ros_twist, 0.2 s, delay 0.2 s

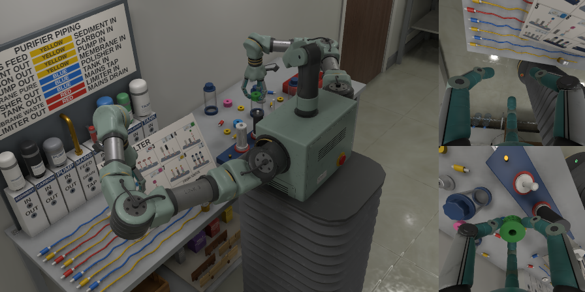R 516 -380 976, 0 0 -100, -36 93 0, 37, tips 0 -26 147, 24 13 146, -23 14 147. L 346 434 1121, 1 0 -100, 64 -77 1, 69, tips 0 43 147, 37 -21 147, -37 -21 147. Base. Camera -566 963 2017, 56 -57 -60, -74 -67 -6

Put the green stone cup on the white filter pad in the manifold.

right_twist: {linear: {x: -0.110, y: -0.053, z: 0.016}, angular: {x: -0.01, y: 0.03, z: 0.15}}
right_gripper: {position: 0.023}
right_thumb: {thumb_x: 0.000, thumb_y: 0.000, thumb_z: 0.000}
right_index: {index_x: 0.002, index_y: 0.005, index_z: 0.000}
right_middle: {middle_x: -0.008, middle_y: -0.008, middle_z: 0.000}
left_twist: {linear: {x: -0.002, y: -0.002, z: 0.001}, angular: {x: 0.00, y: 0.00, z: 0.00}}
left_gripper: {position: 0.070}
left_thumb: {thumb_x: 0.000, thumb_y: 0.000, thumb_z: 0.000}
left_index: {index_x: 0.000, index_y: 0.000, index_z: 0.000}
left_middle: {middle_x: 0.000, middle_y: 0.000, middle_z: 0.000}
cmd_vel: {linear: {x: 0.000, y: 0.000}, angular: {z: 0.00}}
